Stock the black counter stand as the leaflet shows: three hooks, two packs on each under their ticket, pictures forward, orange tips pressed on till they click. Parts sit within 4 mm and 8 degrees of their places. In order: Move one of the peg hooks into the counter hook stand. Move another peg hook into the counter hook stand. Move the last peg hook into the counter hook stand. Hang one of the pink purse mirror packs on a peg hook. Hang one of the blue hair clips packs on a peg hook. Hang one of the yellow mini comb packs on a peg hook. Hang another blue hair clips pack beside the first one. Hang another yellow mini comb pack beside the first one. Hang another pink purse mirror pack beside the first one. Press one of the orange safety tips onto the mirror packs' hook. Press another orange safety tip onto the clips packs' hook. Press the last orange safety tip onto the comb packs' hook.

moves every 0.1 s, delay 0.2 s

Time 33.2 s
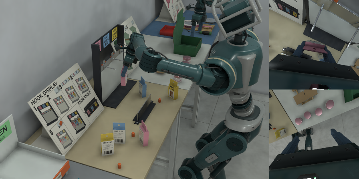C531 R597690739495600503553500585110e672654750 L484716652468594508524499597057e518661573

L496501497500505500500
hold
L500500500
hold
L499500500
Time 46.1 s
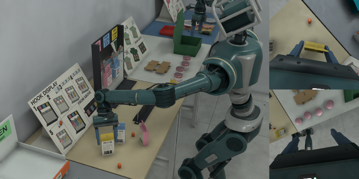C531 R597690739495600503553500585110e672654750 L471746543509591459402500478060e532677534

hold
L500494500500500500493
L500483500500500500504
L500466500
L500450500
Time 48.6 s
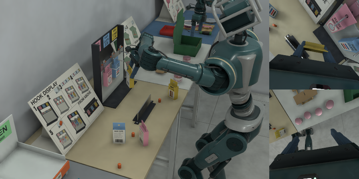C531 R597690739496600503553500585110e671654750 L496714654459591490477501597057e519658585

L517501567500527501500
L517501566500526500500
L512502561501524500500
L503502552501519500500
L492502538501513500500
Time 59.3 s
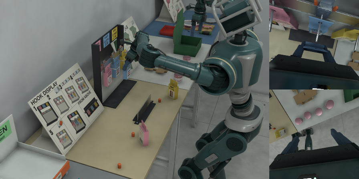C531 R597690739495600503553500585110e672654750 L488717676460590515536501593057e518662593

L490500504
L491500504
L490500505
L489500505
L491500503
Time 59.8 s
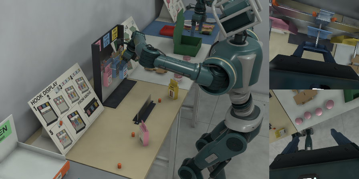C531 R597690739495600503553500585110e672654750 L482717678460590516536500593057e518663595

L495501501500500501500
hold
hold
hold
R497502496500503500469 L500500500500500500511
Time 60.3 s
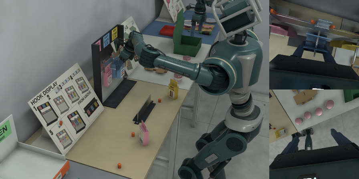C531 R597690739495600503553500585110e672654750 L480717678459590516536500593057e519664596

R494505491501507501500 L502499500500500500522
R490509484501512502500 L510498496
R487512478502516503500 L519496491500500499500
R482516470503522503500 L529489482500500498500
R478520464504528503500e470474492 L535483473499501496500
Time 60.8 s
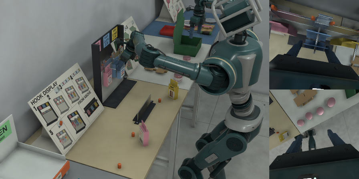C531 R592695731493600507569500572079e668651749 L486716676459590516536500593079e518663594

R475524458505532504500e458466486 L531481459497502494500
R472525455506535504500e445462479 L524480448496504492500
R472526453506536503500e433464470 L520480443496504491500
R472528451506537502500e426469460 L520481442496504490500
R473527452506538501500e425478452 L520481443495504490500
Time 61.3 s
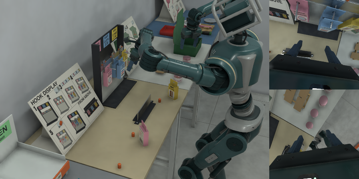C531 R580707710496598521597499525079e642633740 L500706654469594514541500591079e520658572

R473526452506538500500e427489446 L520480443495505490500
R473527451507537499500e431500443 L520480443495505490500
R475526451506536498500e438511444 L519480443495504491500
R477524455505533498500 L518481446495504492500
R479521460504530497500 L517483452495504492500
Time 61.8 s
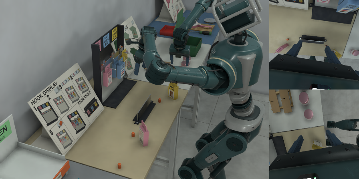C531 R566721685515594531590499457079e604629711 L510696624486599508548499588079e527659547

R483517467503524497500 L512488464496503494500
R486514473503519498500e476526483 L508491477497502496500
R491510481502513499500e483523494 L504495489
R494506489501508499500e490516499
R497502495500504500500 L500500499
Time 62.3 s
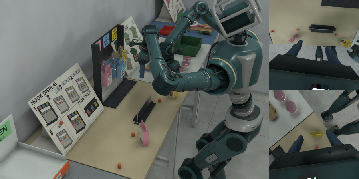C531 R558730668532591527565500424079e588642697 L516690607495600503552500585079e533663537

hold
L500500500
R500500500
hold
hold
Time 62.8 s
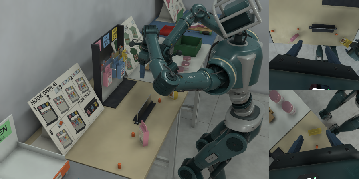C531 R557730667533591526562500422079e587644697 L516690607496600503552500585079e533663537

R502510502e496510506
R504520503500501499500e493519511
R505528504
R505531505e493521508
R505529504e493524510
R504523503500501500472e495519508
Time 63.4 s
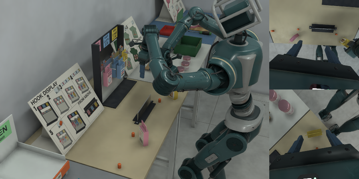C531 R559741668534590526562500421079e584652701 L516690607496600503552500585079e533663537

R503513502
hold
hold
hold
hold
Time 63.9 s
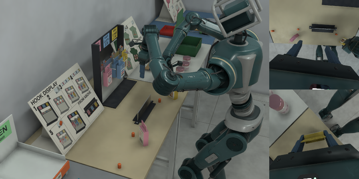C531 R560747669534590526561500421058e582657703 L516690607496600503552500585079e533663537

R500498500
R499490500500499500493
R498482501500498500504
R492481506500492500500
R485485510500484500500
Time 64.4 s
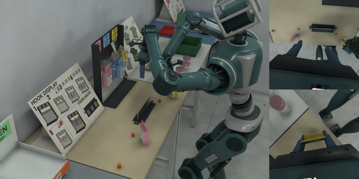C531 R559742670533590527563500423057e583655703 L516690607496600503552500585079e533663537

R477487515500476500500
R470488519500470501500
R464487522500464501500
R460485525500460501500
R459484525500458501500e506493507
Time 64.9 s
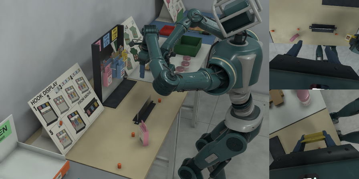C531 R546736678518591538591499459057e585653704 L516690607496600503552500585079e533663537

R457483524500456501500e507493510
R456482524501456501500e508496515
R457483524500456501500e508499518
R458484523500457500500
R459484521500458501500
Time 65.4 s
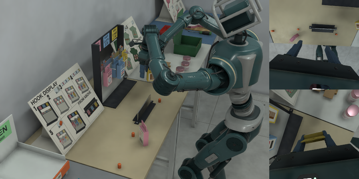C531 R523727691485591539593500537057e588651711 L516690607496600503552500585079e533663537

R463485518500462501500
R469487516500467501500
R476490512500474500500
R481492509501479501500
R487495506501485501500
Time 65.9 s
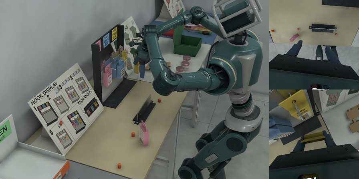C531 R505720700464591521551500586057e591656720 L516690607496600503552500585079e533663537

R491496505500490500500
hold
R499499500500499500500
hold
hold
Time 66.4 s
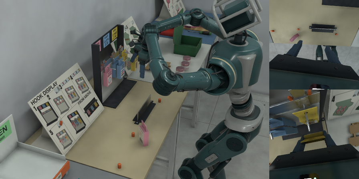C531 R501718702461591515537500593057e591658721 L516690607496600503552500585079e533663537

R495501501
R491502503501500501500
R489503503
R490502504
R490501504
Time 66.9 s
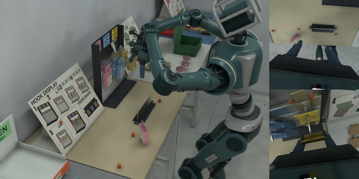C531 R498719703461590516537499593057e589659719 L516690607496600503552500585079e533663537

R489500504
R488500504
R489501504
R493501503
hold
